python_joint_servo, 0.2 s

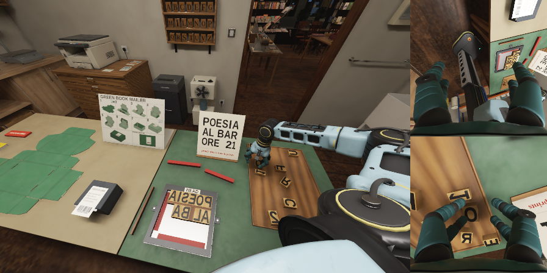R joints 60 84 -84 101 83 -67 -17, 393 -443 72, -1 1 -100, 82 57 0, 43, tips 18 -30 131, 19 30 131, -19 30 131, -19 -30 131. L joints 94 119 -71 117 -57 109 -36, 245 433 349, 0 -39 -92, 72 -64 27, 112, tips 19 66 131, 19 -66 131, -19 -66 131, -19 66 131. Torso joints 800. Base. Camera 126 -34 654, 65 -30 -70, -42 -91 0
right.servo_j([1.051, 1.469, -1.469, 1.763, 1.444, -1.177, -0.291])
right.gripper.move(0.043)
right.move_thumb(0.018, -0.030, 0.131)
right.move_index(0.019, 0.030, 0.131)
right.move_middle(-0.019, 0.030, 0.131)
right.move_ring(-0.019, -0.030, 0.131)
left.servo_j([1.649, 2.070, -1.245, 2.044, -0.991, 1.910, -0.623])
left.gripper.move(0.112)
left.move_thumb(0.019, 0.066, 0.131)
left.move_index(0.019, -0.066, 0.131)
left.move_middle(-0.019, -0.066, 0.131)
left.move_ring(-0.019, 0.066, 0.131)
torso.move(0.800)
base.move(0.000, 0.000, 0.000)

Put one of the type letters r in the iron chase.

right.servo_j([1.043, 1.399, -1.436, 1.405, 1.551, -1.175, -0.533])
right.gripper.move(0.044)
right.move_thumb(0.019, -0.030, 0.132)
right.move_index(0.019, 0.031, 0.131)
right.move_middle(-0.019, 0.031, 0.131)
left.servo_j([1.649, 2.069, -1.245, 2.044, -0.991, 1.910, -0.623])
